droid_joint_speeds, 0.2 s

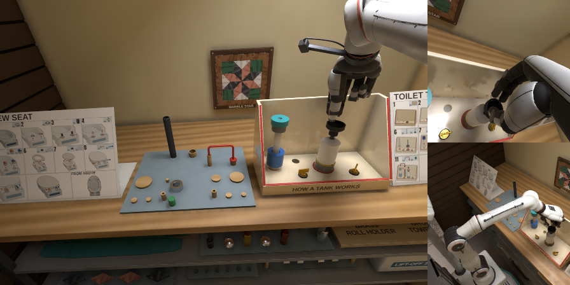R joints 12 -11 100 -32 66 4, 557 -136 240, -1 -2 -100, 86 -50 0, 22, tips 23 49 174, 33 93 177, 9 92 176, -14 58 90, -31 56 82. Torso joints 357. Base. Camera -14 215 531, 84 1 -54, -2 -100 -5

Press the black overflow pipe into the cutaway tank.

[-0.37, 0.00, -0.19, -0.20, 0.30, 0.15, 1.00, -0.001, -0.028, 0.004, 0.001, 0.001, 0.003, -0.001, 0.002, 0.004, 0.000, 0.000, 0.003, 0.000, 0.000, 0.001, 0.000, 0.000, 0.000, 0.00]
